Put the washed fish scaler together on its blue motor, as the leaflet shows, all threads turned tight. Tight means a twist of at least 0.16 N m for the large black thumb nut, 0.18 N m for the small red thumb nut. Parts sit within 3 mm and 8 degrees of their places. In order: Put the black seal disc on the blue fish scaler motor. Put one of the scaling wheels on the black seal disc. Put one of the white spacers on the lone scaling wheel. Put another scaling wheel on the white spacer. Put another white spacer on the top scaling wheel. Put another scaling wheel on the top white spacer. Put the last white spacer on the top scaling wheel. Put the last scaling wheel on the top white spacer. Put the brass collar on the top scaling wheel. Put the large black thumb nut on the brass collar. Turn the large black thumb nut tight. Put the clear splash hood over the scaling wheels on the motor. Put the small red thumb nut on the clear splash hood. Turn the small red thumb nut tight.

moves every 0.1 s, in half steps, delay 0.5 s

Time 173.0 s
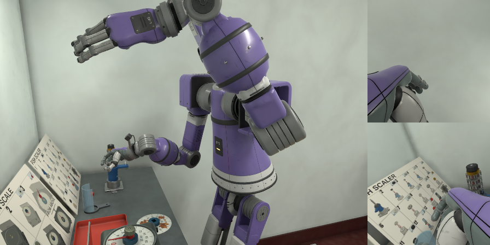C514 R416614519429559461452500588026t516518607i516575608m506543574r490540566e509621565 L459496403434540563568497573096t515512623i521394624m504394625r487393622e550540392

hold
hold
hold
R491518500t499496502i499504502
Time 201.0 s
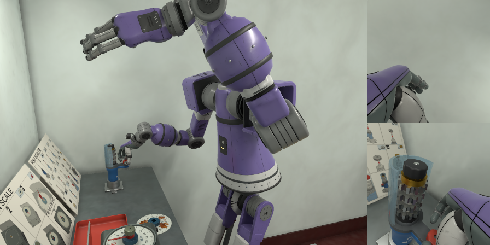C514 R419634572476595480436500577018t517523606i517570608m507543574r490541566e511609597 L460496403434540563568497573096t515512623i521394624m504394625r487393622e550540392

R524502510i500495499
Ri500495499
Ri500499500
hold
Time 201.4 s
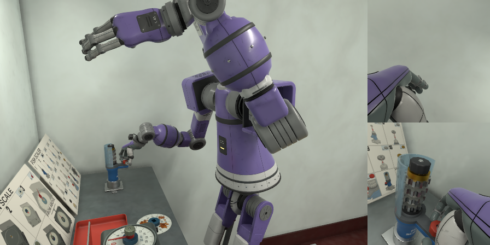C514 R426635572476595480436500577019t518524606i517574608m507543574r490541566e517609599 L459496403434540564568497573096t515512623i521394624m504394625r487393622e550540392

R493500505
R478500523
R465500532
R465500512
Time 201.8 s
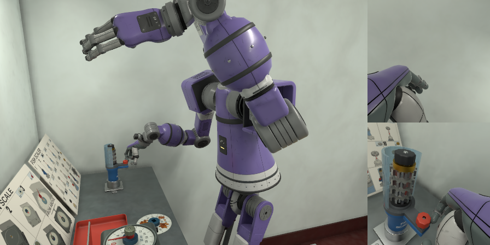C514 R429635574476595480436500577018t517524606i517569608m507543574r490541566e521608601 L460496403434540564568497573096t515512623i521394624m504394625r487393622e550540392

R471500486t500501500
R463500480
R464500478t503503499
R493496468t503504498e482506487
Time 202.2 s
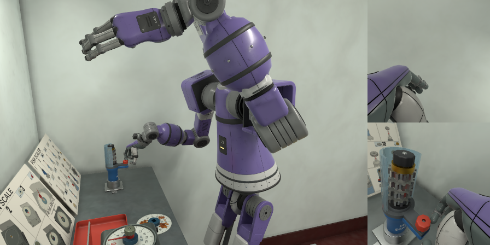C514 R426635577476595480436500577017t517524606i517569608m507543574r490541566e518607602 L460496403434540564568497573096t515512623i521394624m504394625r487393622e550540392

R525496466e505506494
R537500489t500501500
R532504516t499499500
R533504525
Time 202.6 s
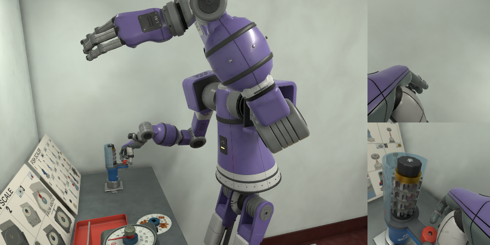C514 R420635574476595480435500576020t516522608i517569608m507543574r490541566e512609598 L460496403434540563568497573096t515512623i521394624m504394625r487393622e550540392

R530504526
R503504535i500495499
R475500537i500496499
R466500510i500499500
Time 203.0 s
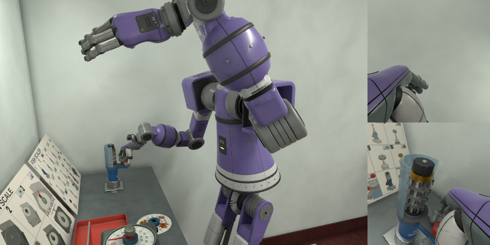C514 R423634570475595480436499576018t518525606i517572609m507543574r490541566e515609599 L460496403434540564568497573096t515512623i521394624m504394625r487393622e550540392

R468500483i500501500e464502492
R463500475
R463500475t507502501
R489496468t506503500
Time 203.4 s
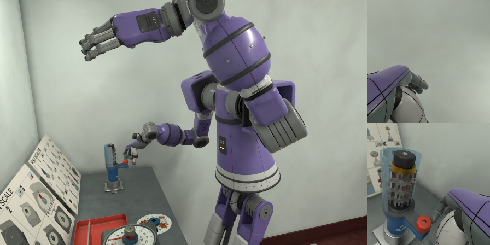C514 R426635577476595480436500577017t517524606i517569608m507543574r490541566e518607602 L460496403434540564568497573096t515512623i521394624m504394625r487393622e550540392

R523498467
R536500491t500500499
R532504516t498500500
R533504525
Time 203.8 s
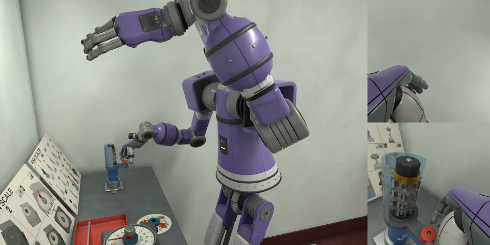C514 R420635574476595480435500576020t515522607i517569608m507543574r490541566e511608599 L460496403434540563568497573096t515512623i521394624m504394625r487393622e550540392

R530504526e534488521
R504502533i500496499e512486521
R475498534i500497499e487490514
R466500510i500499500e474498499
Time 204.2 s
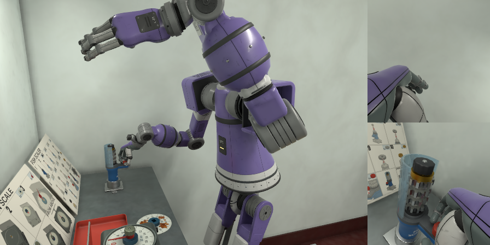C514 R423634570476595480436499577018t518525606i517572609m507543574r490541566e515609599 L460496403434540564568497573096t515512623i521394624m504394625r487393622e550540392

R468500484e466504488
R463500475i500501500
R463502475t507502499
R490498466t508503499
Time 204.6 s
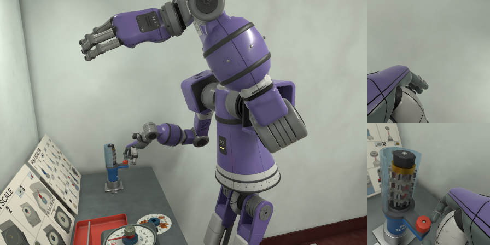C514 R426635577476595480436500577017t517524607i517570608m507543574r490541566e518607603 L460496403434540564568497573096t515512623i521394624m504394625r487393622e550540392

R519498465t505504498
R534500490t500501499
R532502517t498500500
R533504525
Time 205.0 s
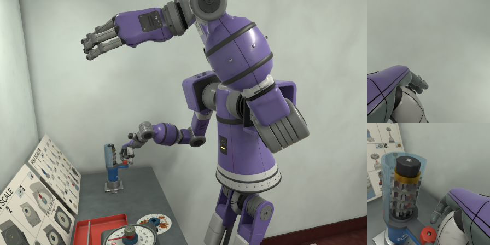C514 R421635574477595480435500576020t513522608i517569608m507543574r490541566e512608600 L460496403434540564568497573096t515512623i521394624m504394625r487393622e550540392

R530504526i500496499e536488522
R501502534i500495499e512486521
R475500534e489488514
R467502508i500499500
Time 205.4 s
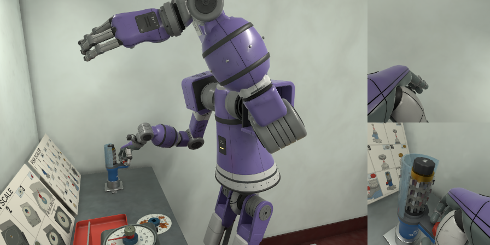C514 R423634570476595480436499577018t519525606i517572608m507543574r490541566e515609599 L460496403434540564568497573096t515512623i521394624m504394625r487393622e550540392

R468500483i500501500
R463500475
R462502477t506502499
R490498471
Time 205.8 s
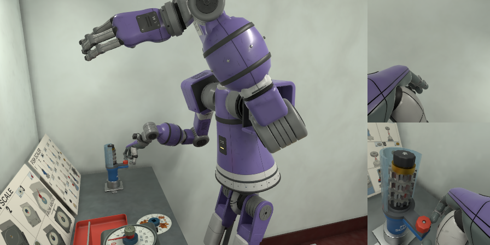C514 R426635577476595480436500577017t517524606i517569607m507543574r490541566e518606603 L460496403434540564568497573096t515512623i521394624m504394625r487393622e550540392

R523496467t503502499
R537498489t499500500
R531504515e531492519
R533506525
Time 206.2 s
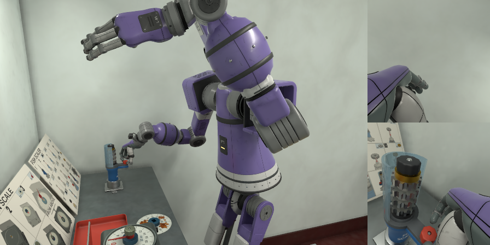C514 R419635573476595480435500576019t516523607i517570607m507543574r490541566e511608600 L460496403434540563568497573096t515512623i521394624m504394625r487393622e550540392

R535504519
R524502510i500495499
Ri500495499
Ri500498499
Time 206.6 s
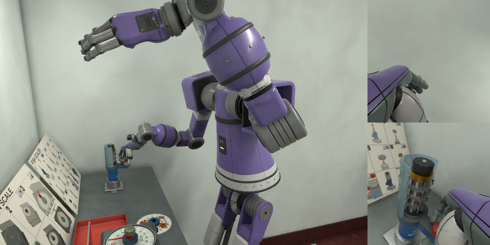C514 R423634570476595480436499576018t518524606i517572608m507543574r490541566e515608600 L460496403434540564568497573096t515512623i521394624m504394625r487393622e550540392

R498500499i500499500
R494500504
R478500523i500500501
R464500534i500501500
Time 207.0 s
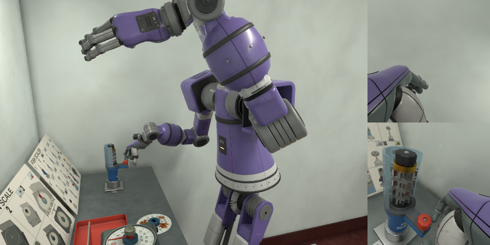C514 R429635574476595480436500577018t517524606i517569608m507543574r490541566e520607602 L460496403434540564568497573096t515512623i521394624m504394625r487393622e550540392

R464500514
R469500487
R459500478
R461500475t508502500e460504485
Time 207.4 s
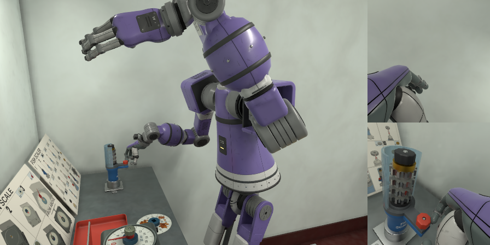C514 R428635574476595480436500577017t517524606i517569608m507543574r490541566e519607603 L460496403434540564568497573096t515512623i521394624m504394625r487393622e550540392

R487498463e481508484
R516500461t510504498e502512486
R536502486t503501499e524504501
R535504515t499500500
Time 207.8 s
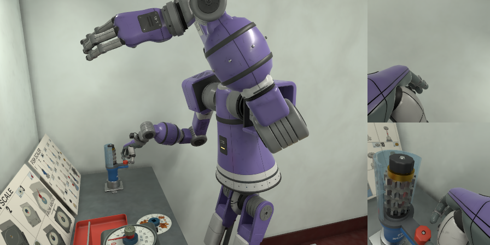C514 R422635575477595480435501576020t509522607i517570607m507543574r490541566e513607601 L461495403434540564568497573096t515512623i521394624m504394625r487393622e550540392

R534502525
R533506534
R510506549i497494497
R478498545i499493498
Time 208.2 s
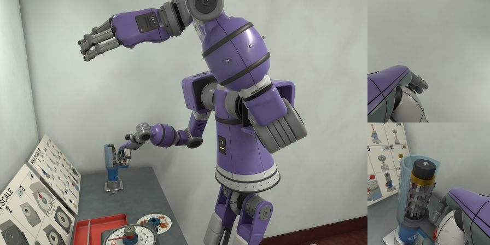C514 R422635569476595480436500576017t519525606i517570607m507543574r490541566e513608599 L459496403434540564568497573096t515512623i521394624m504394625r487393622e550540392

R464498514i500498500
R467500482i500501500e467504491
R461502475e458504486
R463502471t508501501i500501500
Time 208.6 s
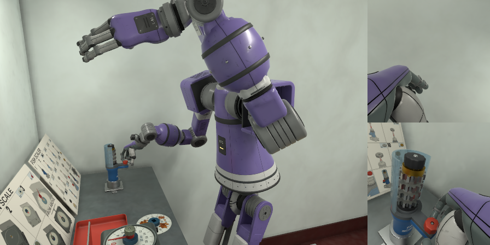C514 R427635574477595480435500576018t517525606i517572608m507543574r490541566e519606603 L459496403434540564568497573096t515512623i521394624m504394625r487393622e550540392

R485500457t512501502
R507498452t516502501
R528504484t507501499
R528504516t501500499
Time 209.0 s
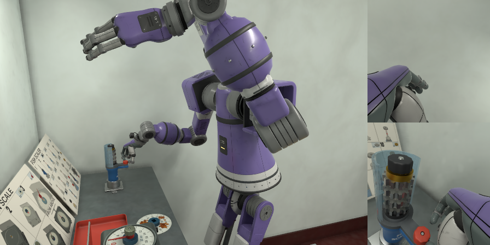C514 R423635576477595480435500576018t507524605i517569607m507543574r490541566e514606603 L460496403434540564568497573096t515512623i521394624m504394625r487393622e550540392

R509502527
R497504525t498499500
R495500515i499497499
Ri500499500
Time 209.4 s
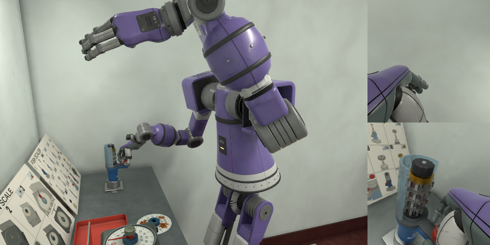C514 R422635569476595480435500576017t518525607i517570607m507543574r490541566e513608599 L459496403434540563568497573096t515512623i521394624m504394625r487393622e550540392

hold
hold
Rt500504500i500496500
Rt500505500i500495500
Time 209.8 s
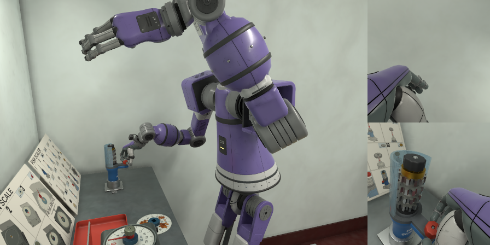C514 R423635573476595480436500576018t518524606i517570607m507543574r490541566e515607601 L460496404434540564568497573096t515512623i521394624m504394625r487393622e550540392

R499500497i500495500
Rt500498500i501495500
Rt500499500i500499500
R500502500t501507497i502493496m500500498r500500498
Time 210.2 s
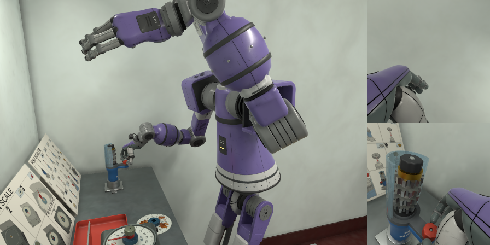C514 R423635574476595480436500577015t517526606i517567608m507543574r490541566e515607601 L460496403434540564568497573096t515512623i521394624m504394625r487393622e550540392

Rt501515494i502487492m500500497r500500497
Rt502517493i503484491m500500497r500500497
R500500500500502500500m500500497r500500497
R500500500500510500500t502518492i504482490m500500497r500500497
R500500500500518500500m500500497r500500497e489508486
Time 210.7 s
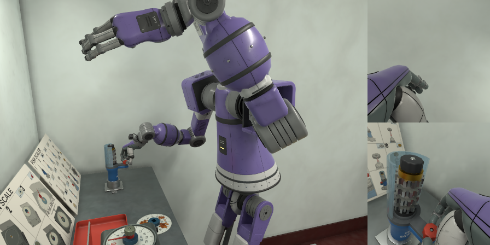C514 R423635574476595480436500577013t517526606i518564608m507543574r490541566e515607601 L460496403434540564568497573096t515512623i521394624m504394625r487393622e550540392

R500502500500524500500m500500497r500500497
R502502501500526500500
R502502501500520500500m500500497r500501497
R502502501500514500500
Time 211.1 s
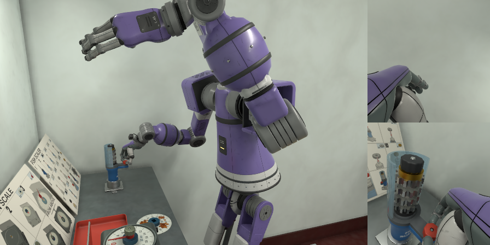C514 R423635573476595480437500577010t517528606i518564608m507543570r490541562e514608600 L460496403434540564568497573096t515512623i521394624m504394625r487393622e550540392

R501502503501512498500
R501502503501512498500t507517492m500501498r500501499
R503502504500512500500
R503502504500510500500
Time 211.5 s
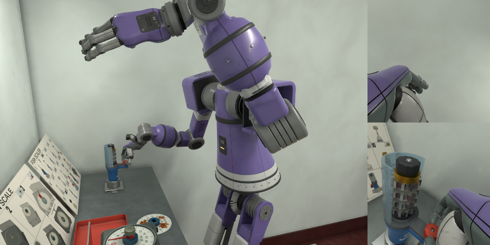C514 R423635573473595484450500586010t514529606i517565608m507543566r490541559e512610596 L459496403434540564568497573096t515512623i521394624m504394625r487393622e550540392

R500500500500500500500
hold
hold
hold
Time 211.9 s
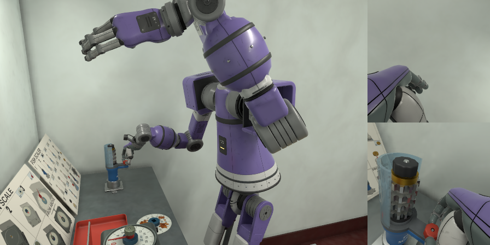C514 R423635573472595487456500590010t513529606i518565609m507544563r490542556e510611593 L460496403434540564568497573096t515512623i521394624m504394625r487393622e550540392

hold
Rt507516493m500501500r500501499
Rt504508497i501490495
Rt500499500i500499500m500499500r500499500
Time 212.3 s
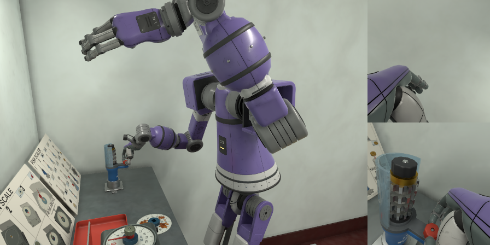C514 R423635573472595486456500590011t514529606i518565609m507544563r490542556e510611594 L460496403434540564568497573096t515512623i521394624m504394625r487393622e550540392

Ri500501500m500499500r500499501
Rt500498500i500502500
Rt500497500i500503500
Rt500496501i500504500
Rt500491500i498509499m500499505r500499504
Rt501490502i498512500m500499506r500499505
Rt502492502i498509501m500501507r500499505
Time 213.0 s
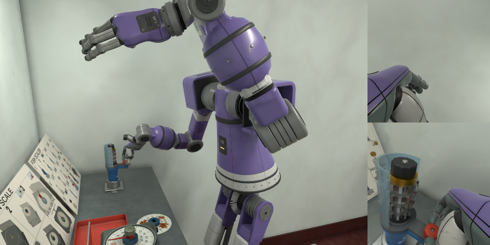C514 R423635573472595487457500590013t513528606i518566609m507544563r490542556e510611593 L460496403434540564568497573096t515512623i521394624m504394625r487393622e550540392

Ri499504501m500500506r500499505
Rm500500505r500499504
hold
Rr500500502
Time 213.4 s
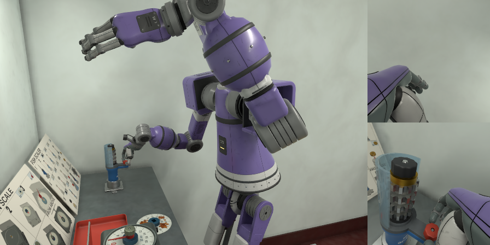C514 R423635573472595487457500590023t514521607i517573608m507543566r490541559e510612593 L460496403434540564568497573096t515512623i521394624m504394625r487393622e550540392

Rr500500501
R500498500
hold
R501492503
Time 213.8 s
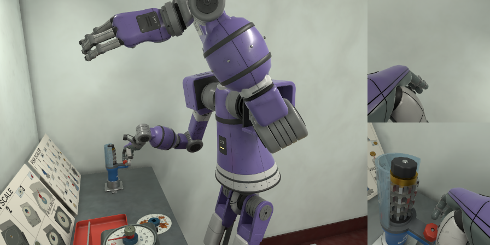C514 R423635573472595487457500590032t516515609i516580609m507543573r490540565e510612593 L460496403434540564568497573096t515512623i521394624m504394625r487393622e550540392

R503484504
R506464512499500502500
R510440525497500505500
R517434544496500509500
R520440561495500511500e531480537
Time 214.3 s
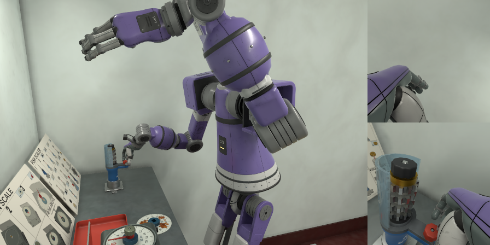C514 R423634574472595487457500590032t516515609i516580609m507543574r490540566e510611593 L460496403434540564568497573096t515512623i521394624m504394625r487393622e550540392

R518460573496500509500
R516478581496500509500
R514498571
R510514549498500504500
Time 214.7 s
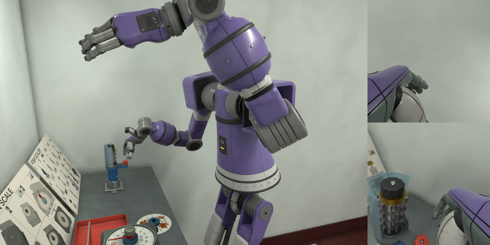C514 R425623579468593485457500590032t516515609i516580609m507543574r490540566e512610597 L459496403434540564568497573096t515512623i521394624m504394625r487393622e550540392

R505516527
hold
hold
hold
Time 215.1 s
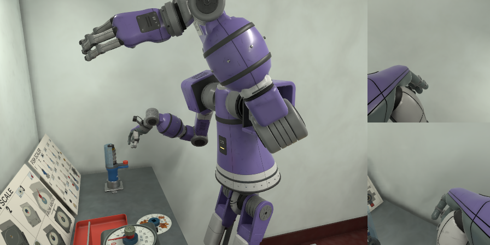C514 R428618596462591482457500590032t516515609i516580609m507543574r490540566e522606603 L460496403434540564568497573096t515512623i521394624m504394625r487393622e550540392

hold
hold
hold
hold
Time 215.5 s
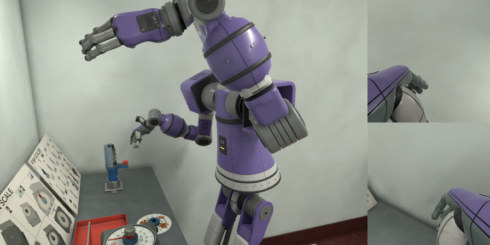C514 R429620598462591481457500590032t516515609i516580609m507543574r490540566e525606603 L460496403434540564568497573096t515512623i521394624m504394625r487393622e550540392

hold
hold
hold
hold
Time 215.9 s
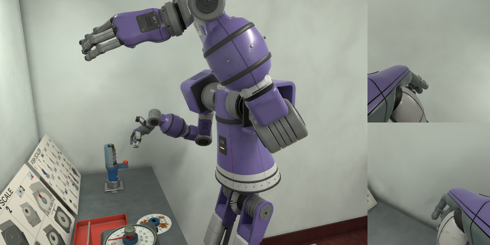C514 R429620598462591482457500590032t516515609i516580609m507543574r490540566e525606603 L460496403434540564568497573096t515512623i521394624m504394625r487393622e550540392

hold
hold
hold
hold
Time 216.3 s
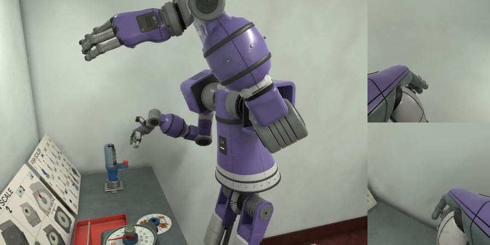C514 R429620598462591482457500590032t516515609i516580609m507543574r490540566e525606603 L460496403434540564568497573096t515512623i521394624m504394625r487393622e550540392

done
